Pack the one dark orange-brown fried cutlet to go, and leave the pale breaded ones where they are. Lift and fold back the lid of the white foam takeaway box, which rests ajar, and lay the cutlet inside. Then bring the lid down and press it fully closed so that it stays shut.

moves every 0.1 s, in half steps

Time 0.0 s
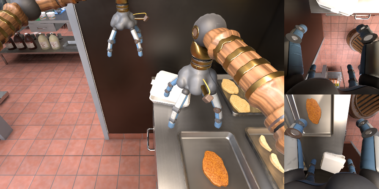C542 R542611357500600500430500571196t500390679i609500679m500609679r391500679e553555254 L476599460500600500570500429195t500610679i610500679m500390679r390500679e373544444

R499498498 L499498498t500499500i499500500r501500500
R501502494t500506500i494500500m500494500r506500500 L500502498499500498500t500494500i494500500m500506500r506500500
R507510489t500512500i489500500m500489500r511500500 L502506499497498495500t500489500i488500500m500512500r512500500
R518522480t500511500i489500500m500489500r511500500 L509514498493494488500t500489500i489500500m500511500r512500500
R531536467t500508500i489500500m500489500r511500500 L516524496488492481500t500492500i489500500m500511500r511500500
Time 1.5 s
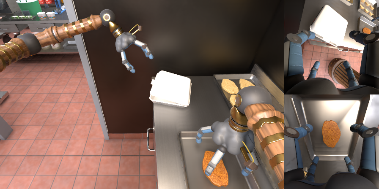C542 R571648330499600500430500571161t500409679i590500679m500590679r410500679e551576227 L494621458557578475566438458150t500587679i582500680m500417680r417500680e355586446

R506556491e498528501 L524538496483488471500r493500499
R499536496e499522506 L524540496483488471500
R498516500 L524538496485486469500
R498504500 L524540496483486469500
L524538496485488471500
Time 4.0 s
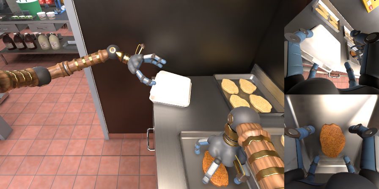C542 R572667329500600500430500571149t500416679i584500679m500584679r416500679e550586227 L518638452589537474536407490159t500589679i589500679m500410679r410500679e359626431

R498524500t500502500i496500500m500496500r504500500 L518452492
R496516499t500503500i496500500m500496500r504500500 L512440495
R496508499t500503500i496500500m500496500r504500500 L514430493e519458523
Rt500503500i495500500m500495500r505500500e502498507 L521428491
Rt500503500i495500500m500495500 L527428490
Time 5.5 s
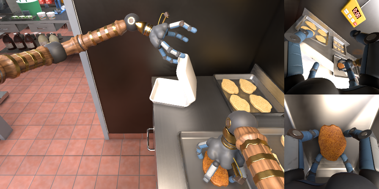C542 R572671329500600500430500571113t500432679i565500679m500564679r434500679e550588227 L550592443590535474533406491160t500589679i589500679m500410679r410500679e387596440

Rt500505500i495500500m500495500r505500500 L543476486
Rt500500499i500499500m500495500r505500500 L540482488500498498500e546478491
Rt500502499i496500499m500497499r503500499 L540484488
Rt500506499i491500499m500492499r507500499 L538486487
Rt500508499i489500498m500491498r509500498 L536488487500500498500
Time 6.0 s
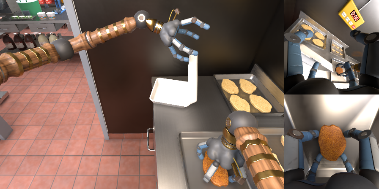C542 R572671329500600500430500571109t500434679i564500679m500562679r436500678e550588227 L563588439590534474532406491160t500589679i589500679m500410679r410500679e398591437

Rr509500499 L536490487
L536492489499498498500
Rm500492499 L536492489
L536494489
L536496487500500498500
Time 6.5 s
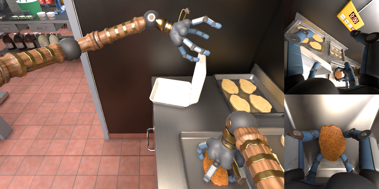C542 R572672329500600500430500571107t500435679i563500678m500561678r437500678e550588227 L574586436591532474531405491160t500589679i589500679m500410679r410500679e409588433

L536500487e545490477
L538502489
L536500489500498498500
L536504487
L534506488
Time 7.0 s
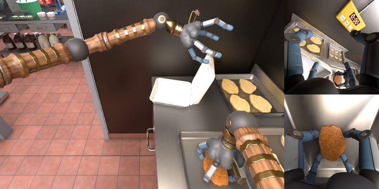C542 R572672329500600500430500571107t500435679i563500678m500561678r437500678e550588227 L586587433591532474530405491160t500589679i589500679m500410679r410500679e421586426

L530506489500500498500
L521504491
L509500496
hold
hold
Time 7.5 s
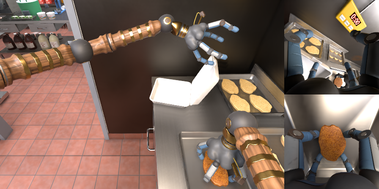C542 R572672329500600500430500571107t500435679i563500678m500561678r437500678e550588227 L591589432591531474530405491160t500589679i589500679m500410679r410500679e426586422

L494498499
hold
hold
L494496500
Ri492499499r508501499
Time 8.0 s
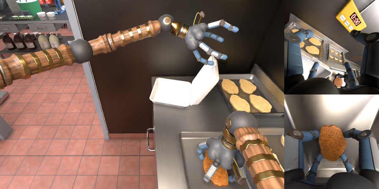C542 R572672329500600500430500571107t500435679i563500678m500561678r437500678e550588227 L590589432591531474530405491160t500589679i589500679m500410679r410500679e426586422

hold
hold
R498484500 L476498504
R498468500 L454498511
R496442501 L425496520e439516538
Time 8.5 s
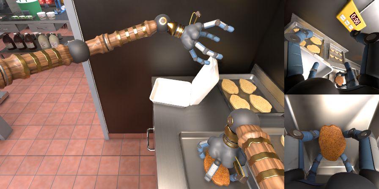C542 R572669329500600500430500571107t500435679i563500678m500561678r437500678e550587227 L586589433592531474530405491160t500589679i589500679m500410679r410500679e421588426

R493420502 L403496525e420514547
R494410507500504500500 L394496526500500502500e415520542
R492412516500508500500 L393500524499500504500e416520536
R486432538500520500500 L395502523500500506500
R481456559500530500500 L395502524500502506500
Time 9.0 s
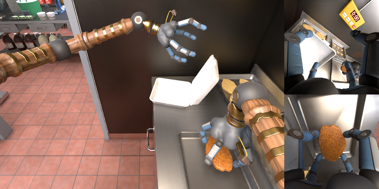C542 R570646335500600500439500579107t500435679i563500678m500561678r437500678e552576230 L556589440591534476533406491160t500589679i589500679m500410679r410500679e394592439

R478478571500534500500e510490573 L395502524500502506500e418512520
R477494573500536500500e508496574 L395502524500500506500e417508518
R476500570502536500500e504506573 L393500524500500506500e418508514
R474502570502536500500e502510573 L393502522500502506500e421510509
R476502570502536500500e499508574 L395500523500502506500e422510505
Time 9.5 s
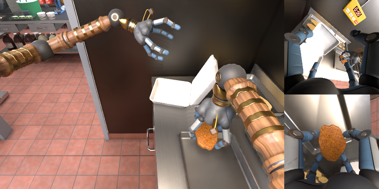C542 R564646355500600501470499595107t500435679i563500678m500561678r437500678e554576248 L527590447589539477537408490160t500589679i589500679m500410679r410500679e369594444

R478502571502536500500e497508576 L395500523500500506500e423510501
R478502571502536499500e493508575 L395502524500500506500e424508499
R476502568502536499500e491506574 L395502523500502506500e427508496
R474502568502536500500e489506574 L395500523500502506500e428510492
R476500568502534500500 L395500523502500507500e429510488
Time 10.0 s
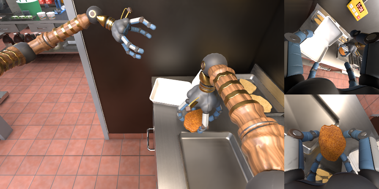C542 R559647373500600501502499600107t500435679i563500678m500561678r437500678e552577268 L501591454588543478542410490160t500589679i589500679m500410679r410500679e345597443

R478502569502534499500 L395500523e431506486
R478502569502536499500 L397500523500500506500
R476502568502536500500r507499499 L396502521500500506500
R476502568502536500500 L396502521500500506500
R478502569502536499500 L397502521500502506500e438502478
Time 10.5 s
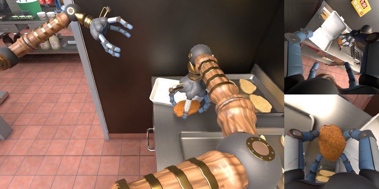C542 R553648394500600502536498593107t500435679i563500678m500561678r437500678e547578287 L472592461586547480546412489160t500589679i589500679m500410679r410500679e323600437

R479502567502536499500 L397500521502502507500
R479502567502536499500e465498578 L397500521502500507500
R479502567502534499500e462494577 L397500521500500506500
R478502571502534499500 L397500521500500506500
R475506574502536500500 L402500520500500506500
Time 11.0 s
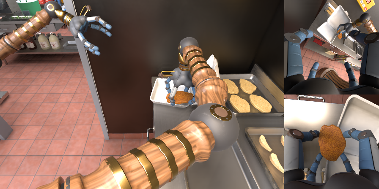C542 R546649416501600502569498572107t500435679i563500678m500561678r437500678e537578308 L441593468583552481551415488160t500589679i589500679m500410679r410500679e305601429

R474512578502534500500 L424500515500500506500
R475516582502532499500 L450500510e480490491
R475518580502528499500 L477498502
R478518571502522499500 L494498499
R483514549503514497500
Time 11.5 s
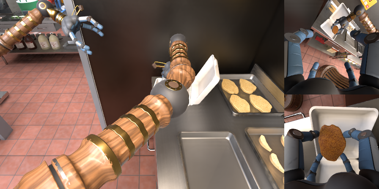C542 R539655438500600502586499551107t500435679i563500678m500561678r437500678e516579333 L431594471582554481553416488160t500589679i589500679m500410679r410500679e299600425

R491508529503508497500
R498502510
hold
R500496494
R497496495
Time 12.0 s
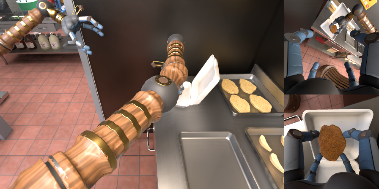C542 R539656441502600503587497549107t500435679i563500678m500561678r437500678e510579338 L431594470582554481553416488160t500589679i589500679m500410679r410500679e299600426

hold
hold
L501498496
R500496492 L503498495
hold
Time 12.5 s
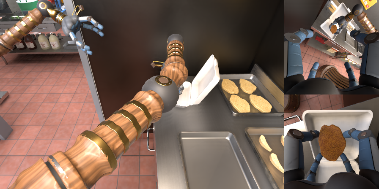C542 R539656442502600503587497549107t500435679i563500678m500561678r437500678e510579338 L432594471582554481553416488160t500589679i589500679m500410679r410500679e299600426

hold
R498496493
hold
R498502493
R497512495
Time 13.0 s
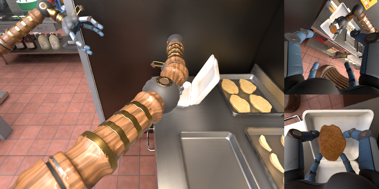C542 R539657441502600503587497549107t500435679i563500678m500561678r437500678e510579337 L432594471582554481553416488160t500589679i589500679m500410679r410500679e299600426

R496526499m501492499r508501499
R494540499
R494544499
R497540495
R498532493
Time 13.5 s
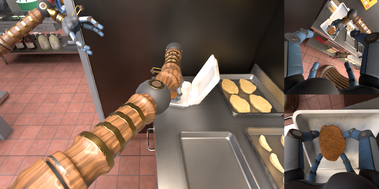C542 R538667442502600503587497549107t500435679i563500678m501561678r437500678e505584340 L432594471582554481553416488160t500589679i589500679m500410679r410500679e299600426

R498522493
R498510493
hold
hold
Ri491500499r507499499
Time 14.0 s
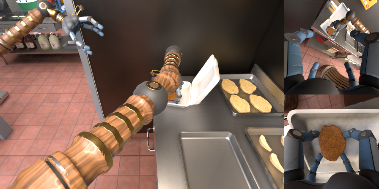C542 R538671442502600503587497549107t500435679i563500678m501561678r438500678e503586341 L432594471582554481553416488160t500589679i589500679m500410679r410500679e299600426

hold
hold
hold
R497496489
hold
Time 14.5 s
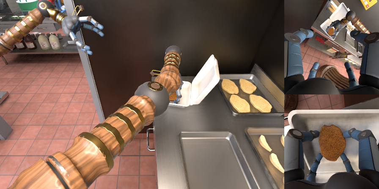C542 R538671442502600503587497549107t500435679i563500679m501561679r437500678e504586341 L432594471582554481553416488160t500589679i589500679m500410679r410500679e299600426

hold
hold
hold
Rt500503500i496500500m500496500r504500500
R498494493t500501500i499500500m500499500r501500500
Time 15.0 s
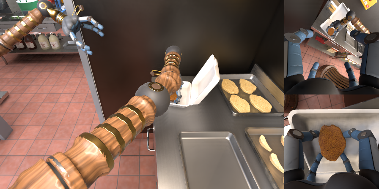C542 R538671442502600503587497549107t500435679i563500679m501561679r437500678e505586340 L432594471582554481553416488160t500589679i589500679m500410679r410500679e299600426

Rt500499500i501500500m500501500r499500500
R498492493t500498500i501500500m500502500r498500500
R498482491t500498500i502500500m500502500r498500500
R498468491t500497500i503500500m500503500r497500500
R500446492t500492500i509500500m500511500r491500500e504472501
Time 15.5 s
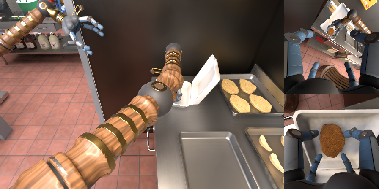C542 R538666442502600503587497549115t500431679i567500679m501565679r434500679e507585339 L432594471582554481553416488160t500589679i589500679m500410679r410500679e299600426

R501422490t500487500i514500500m500516500r486500500e513458497
R507408479503500503500t500484500i517500500m500518500r483500500e536458480
R515408467505498505500t500483500i518500500m499518500r482500500e551460464
R525410453506498508500t500485500i516500500m499516500r484500500
R529410443506496510500t500492500
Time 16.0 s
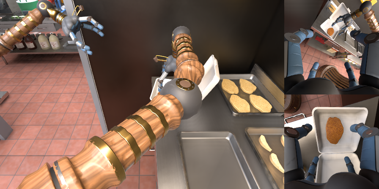C542 R541644436500600506586497550163t500408679i590500679m500590679r411500679e522574328 L432594471582554481553416488160t500589679i589500679m500410679r410500679e299600426

R534410441508496510500
R534412441507496512500
R534412441507496512500e541470446
R531412442508496510500e535466451
R532412440508496510500e531470452
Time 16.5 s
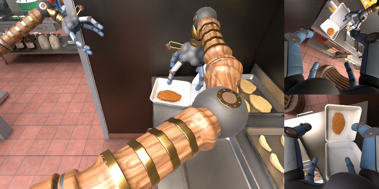C542 R550620421491599514584500554170t500405679i594500679m500594679r406500679e537566308 L432594471582554481553416488160t500589679i589500679m500410679r410500679e299600426

R536412441508496510500
R544420441508496510500
R552434443506496510500
R566470451504496507500
R577504464505498505500e503500495
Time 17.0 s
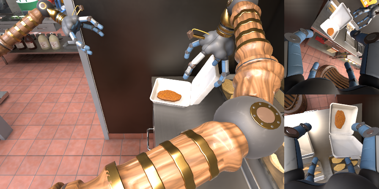C542 R565602405482596521582503557170t500405679i594500679m500594679r406500679e544561295 L432594470582554481553416488160t500589679i589500679m500410679r410500679e299600426

R582528471503500505500e497506503
R574536476503498503500
R545550485
R515556491502500500500
R497548497
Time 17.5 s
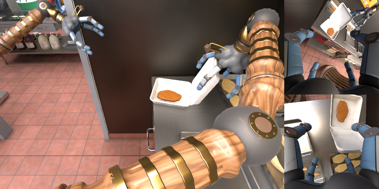C542 R578613401479595523581504558170t500405679i594500679m500594679r406500679e545566294 L432594471582554481553416488160t500589679i589500679m500410679r410500679e299600425

R490532498
R492516498
hold
hold
hold
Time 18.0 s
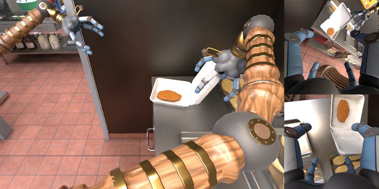C542 R577618402479595523581504558170t500405679i594500679m500594679r406500679e545569294 L432594471582554481553416488160t500589679i589500679m500410679r410500679e299600425

hold
R500498498
R500500500
R500500498
hold
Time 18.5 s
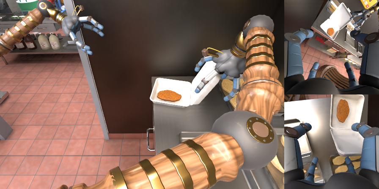C542 R578618402479595523581504558170t500405679i594500679m500594679r406500679e545569294 L432594471582554481553416488160t500589679i589500679m500410679r410500679e299600425

hold
hold
R492508500
R483518502
R472514505e499504506
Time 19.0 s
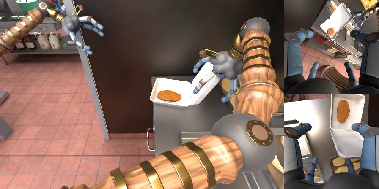C542 R575621403479595523581504558170t500405679i594500679m500594679r406500679e545571294 L432594471582554481553416488160t500589679i589500679m500410679r410500679e299600425

R461500508
R454486511499500498500
R449480514
R444478517499500498500
R442480518497500497500
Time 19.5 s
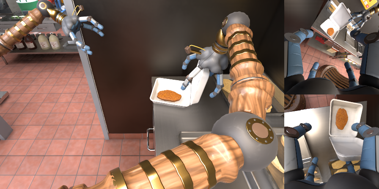C542 R561617408482596521582503558170t500405679i594500679m500594679r406500679e545570294 L432594471582554481553416488160t500589679i589500679m500410679r410500679e299600425

R435482520497500497500
R426488524497500497500e487490528
R419496527497500497500e486488531
R415502526495500497500
R415510526495500495500
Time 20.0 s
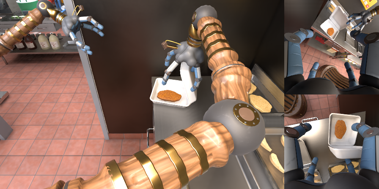C542 R542616415485597517582502557170t500405679i594500679m500594679r406500679e542567300 L432594471582554481553416488160t500589679i589500679m500410679r410500679e299600426

R416522528497500495500
R419532527497500497500
R421540525497500497500e474510543
R423548526497500495500
R430554523495500495500
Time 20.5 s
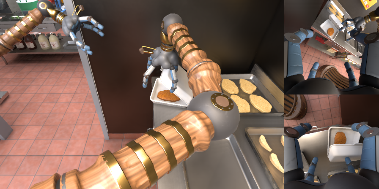C542 R520626424490599514582500557170t500405679i594500679m500594679r406500679e536571310 L432594471582554481553416488160t500589679i589500679m500410679r410500679e299600426

R439560519495500497500
R450560518497500497500
R459560514499500496500
R468556510499500496500e477524525
R476550506e479522524
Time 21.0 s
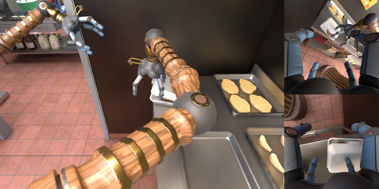C542 R506644429494599509583499556170t500405679i594500679m500594679r406500679e529578319 L432594471582554481553416488160t500589679i589500679m500410679r410500679e299600426

R483544504e485518517
R487540501500500500500e486520513
R492534498
R495530497500500500500
R497534497m502500500
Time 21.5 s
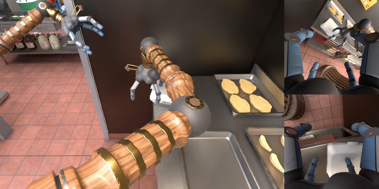C542 R503652430498599511583496556172t500405679i594500679m499597678r406500679e527582320 L431593470582554481553416488160t500589679i589500679m500410679r410500679e299600426

R499538498m502499501
R500540498m503497502
R500528498
Rm500490504
Rm500488504
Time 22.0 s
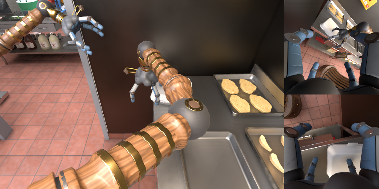C542 R503656431501599514583492556180t500405679i594500679m501604676r406500679e527584320 L431594470582554481553416488160t500589679i589500679m500410679r410500679e300600426

Rm500485505
R501518494t500497500i504500500m500487505r496500500
R501506494t500491500i510500500m499493506r490500500
R501492494t500488500i514500500m499499506r485500500
R501464494m499500505e490484516
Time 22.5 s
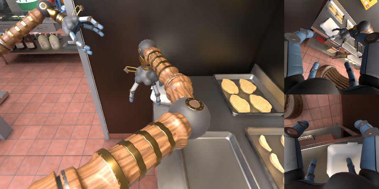C542 R503654431499599512582495556190t500394679i607500679m500603681r393500679e527584320 L432594471582554481553416488160t500589679i589500679m500410679r410500679e300600426

R500438492t500495500m499502503e495468513
R495418480i501500500m499504499e503464503
R487418462m500504497e513468489
R479434437m500504497e526476472
R473452419e534486457
